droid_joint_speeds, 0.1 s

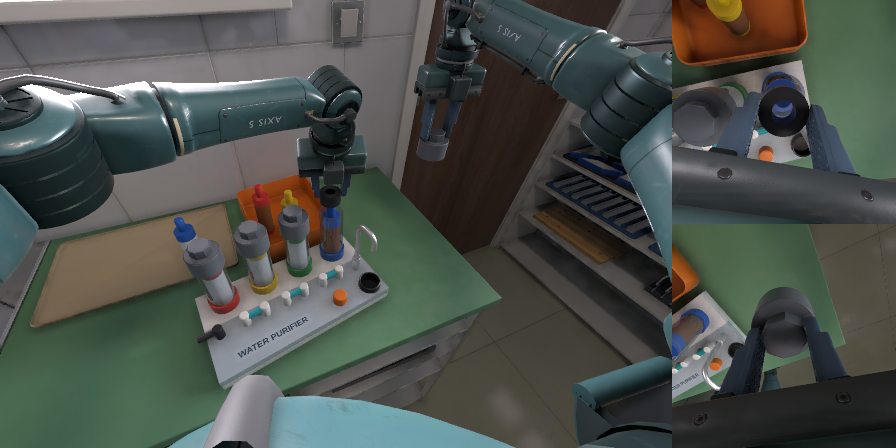R joints 101 36 -90 46 -88 101 -167, 602 -361 1099, 0 1 -100, -6 -100 -1, 36. L joints 100 -11 -102 57 -90 74 61, 552 -123 1028, 32 -5 -95, -14 -99 0, 42. Torso joints 427. Base. Camera 110 -21 1360, 71 -18 -68, -25 -97 0

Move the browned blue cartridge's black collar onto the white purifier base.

[0.00, -0.01, 0.00, -0.01, 0.00, 0.00, 0.00, 0.76, 0.27, 0.45, 0.00, 1.21, -0.02, 0.18, 1.15, 0.67, 0.000, 0.000, 0.000, 0.00]
